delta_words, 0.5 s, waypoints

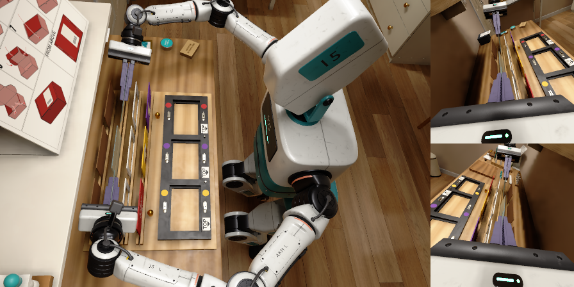R -207 848 623, -9 51 -85, -98 -21 -3, 2. L -196 847 329, -15 52 84, 98 21 4, 2. Base. Camera 1018, 9 87 48, 99 -10 0

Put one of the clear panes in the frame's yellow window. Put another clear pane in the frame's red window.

R right 88 up 43 tipleft 17 close 2 L right 87 up 42 away 8 tipnear 1 tipleft 17 close 2
